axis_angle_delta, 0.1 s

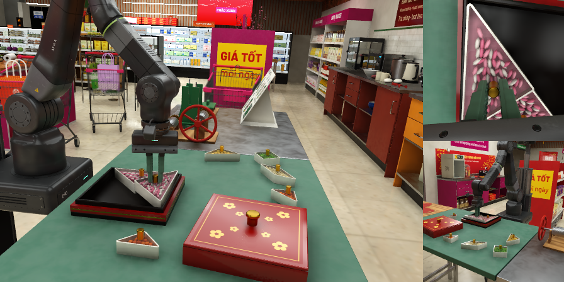R 457 -125 889, 0 0 -100, -98 -21 0, 14. Base. Camera 671 -900 1238, -9 95 -29, 99 11 5

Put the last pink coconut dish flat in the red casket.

position: 0.2 0.3 -0.9; rotation: 0.01 -0.99 -0.17 0.1; gripper: 0.0
base: 0.0 0.0 0.0
